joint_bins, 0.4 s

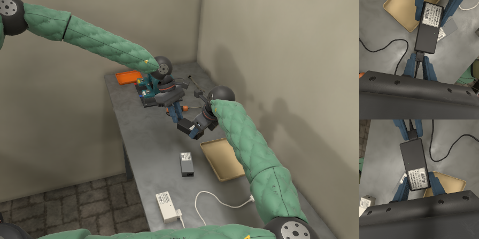R joints 101 65 -100 104 -72 70 -39, 774 -364 970, 10 38 -92, 97 -26 0, 45. L joints 119 -2 -130 77 -23 47 -62, 807 -267 975, -12 -42 -90, -96 27 0, 18. Torso joints 585. Camera -8 -636 1712, 70 31 -64, 43 -90 4

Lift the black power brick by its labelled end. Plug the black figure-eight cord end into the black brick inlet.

128 128 128 128 128 128 128 72 128 126 128 127 128 129 129 93 128
